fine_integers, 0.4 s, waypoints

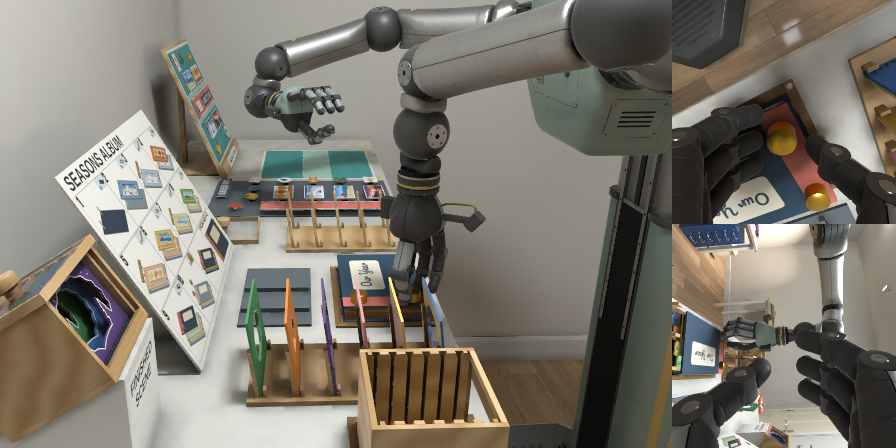R 531 -92 229, -55 84 -1, -1 0 100, 20, tips 0 -20 145, 23 18 146, 0 18 147, -23 18 147. L 432 272 50, 0 0 -100, 55 83 0, 33, tips 0 26 145, 23 -25 146, 0 -25 147, -23 -24 146. Base. Camera 628 1124 471, -9 -93 -35, -100 9 1
53057,-9175,22943,5773,-18981,-18923,1957,0,-1968,14503,2303,1778,14629,0,1759,14656,-2303,1781,14657,43184,27199,5013,-9031,-30083,-12,3308,0,2605,14454,2303,-2465,14610,0,-2473,14662,-2303,-2385,14621,0,0,0

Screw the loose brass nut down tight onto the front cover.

53070,-9174,22936,5774,-18973,-18933,1984,0,-2014,14490,2303,1836,14609,0,1771,14652,-2303,1760,14680,42996,27239,4958,6072,-30805,-9,3317,0,2552,14443,2303,-2476,14604,0,-2435,14653,-2303,-2419,14630,-1,-2,-3
